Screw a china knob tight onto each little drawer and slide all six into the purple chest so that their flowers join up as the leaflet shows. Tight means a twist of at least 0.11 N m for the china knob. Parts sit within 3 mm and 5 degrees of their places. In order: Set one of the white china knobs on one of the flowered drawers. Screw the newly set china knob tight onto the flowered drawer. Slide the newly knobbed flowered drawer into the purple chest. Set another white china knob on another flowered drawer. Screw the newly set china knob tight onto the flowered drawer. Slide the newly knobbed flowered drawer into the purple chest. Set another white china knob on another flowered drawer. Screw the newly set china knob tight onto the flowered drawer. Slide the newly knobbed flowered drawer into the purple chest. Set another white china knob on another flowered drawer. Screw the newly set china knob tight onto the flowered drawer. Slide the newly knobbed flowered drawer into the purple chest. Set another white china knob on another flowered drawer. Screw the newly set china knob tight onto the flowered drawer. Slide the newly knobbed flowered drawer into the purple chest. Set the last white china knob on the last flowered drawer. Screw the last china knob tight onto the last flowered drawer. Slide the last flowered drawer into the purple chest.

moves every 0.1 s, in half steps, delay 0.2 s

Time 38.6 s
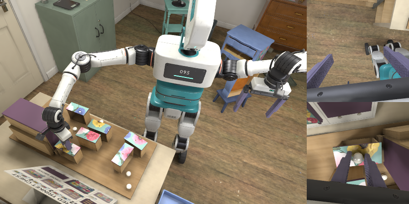C549 R406746378500600500422500562032e423665450 L617664384500600500401500516128e672625427

R500500500500500500468
hold
hold
hold
hold
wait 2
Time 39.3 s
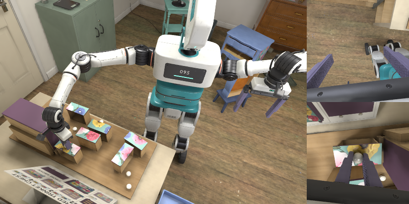C549 R406746378500600500422500562023e423665450 L617664384500600500401500516128e672625427

hold
R500506500500516500500
R500512500500536500500
R500512502500566500500
R500514502500594500500
R500514500500606500500
R500514500500608498500e502498500
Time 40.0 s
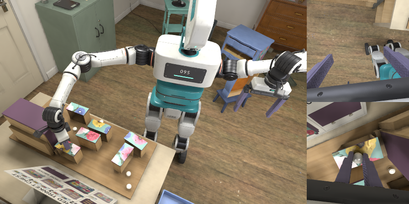C549 R406746378500600500459500591023e423665450 L617664384500600500401500516128e672625427

R500514500500608498500e502496500
R500514500500608500500e500498498
R500514502500608500500
R500514500500608500500
R500514500500610500500
